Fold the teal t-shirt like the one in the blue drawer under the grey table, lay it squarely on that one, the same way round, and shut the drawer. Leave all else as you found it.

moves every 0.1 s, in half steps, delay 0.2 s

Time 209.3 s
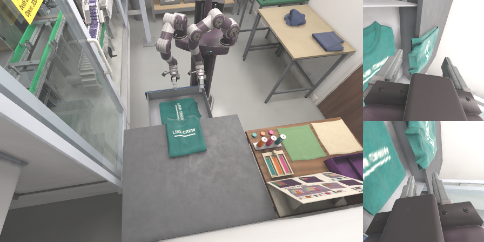C558 R483771490506533406501405467036e468691518 L537770485504540408501408460085e521679534

R503526501e500528500 L503526501e500528500
L504512502
hold
hold
L501498502
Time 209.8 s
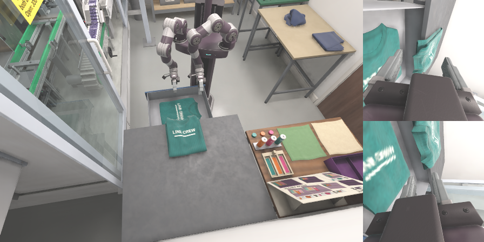C558 R483777490506533406501405467036e468697518 L537775485504540408501408460085e521685534

hold
R501500497500500500540 L499500498500500500503
R492502477497498499540 L490504485496498500500
R485506455496498500534 L479508471493496500500
R482506445496498500500 L473510465491496501500
R481506444496498500500 L473510465491496501500
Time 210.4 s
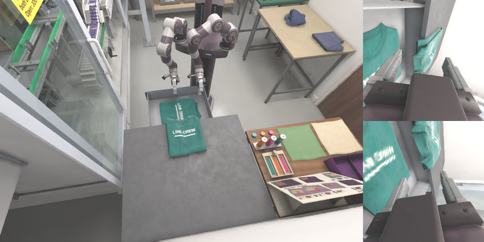C558 R481778487507531405501405469076e467697517 L535776482505538408501407462088e520687532

R482506445496498500500 L472508468490496499500
R484504449496498500500 L474508469490496499500
R483504447496496500500 L474508469491498501500
R482506445 L472510468491498501500
R481508448497498499500 L474510467493496500500
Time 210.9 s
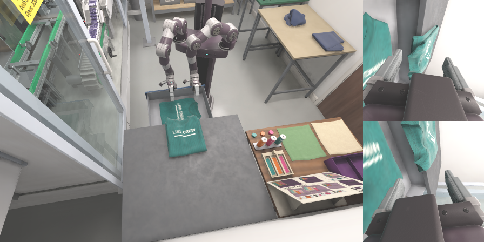C558 R476780471509527404502404473088e466698515 L527779473509530405502405470088e520694527

R484508449496498500500 L476512466493496500500
R489518453493498500500 L483522466491498501500
R493530455493498500500 L491530463490498499500
R494534457493498500500 L494534461490498499500
R494534457491498501500 L493536459491498501500
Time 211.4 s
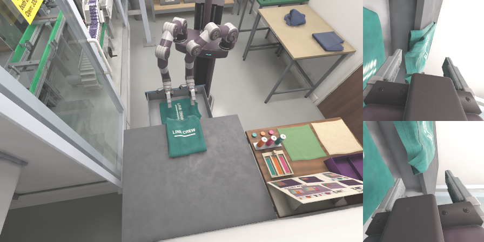C558 R471784457512522403502402479088e466705514 L521784463513522403503402478088e521705523

R495534458490498499500 L493536462491498501500
R496530464492498498500 L493530467493500500500
R497518481 L498516482
hold
L502500503500500500500
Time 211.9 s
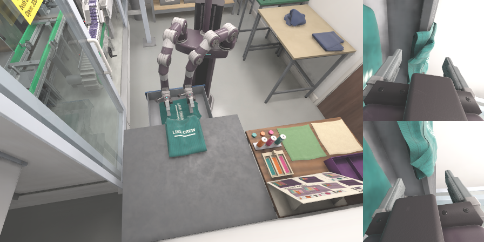C558 R469793445515513402502401487088e467719516 L518793452515514402502401486088e526719520

hold
hold
R506502487498498501505 L503502486497502499505
R508504476496498500500 L504506473494502499500
R510506470494500499500 L507508470493500500500
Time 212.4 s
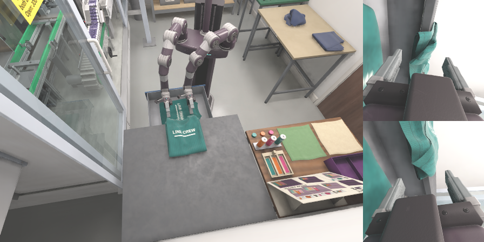C558 R469794445515514402502401486088e467719516 L518794452515514402502401486088e526720519

R508504471494500499500 L508508471
R508504471496500500500 L506506472496500500500
R508502471497500499500 L505502471
R508498471497500499500 L507500470497502499500
R507498470 L507498470
